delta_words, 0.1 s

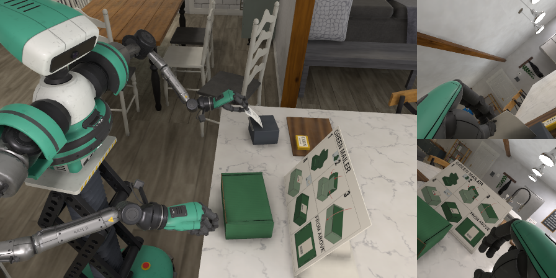R -14 754 579, 43 90 10, 88 -44 19, 24, tips 15 27 125, 24 67 125, 6 67 125, -10 41 66, -22 39 60. L 152 805 1236, 84 54 8, -53 84 -5, 0, tips 15 -40 124, 24 -51 125, 6 -52 125, -10 -41 57, -21 -41 52. Base. Camera 961, 0 62 79, 100 0 0

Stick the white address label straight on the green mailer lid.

R right 0 open 1t500499500m500500500r500500500l500501500 L left 3 up 23 tipleft 1t501491497i498506498m500505497r500500499l500500500 B500500500
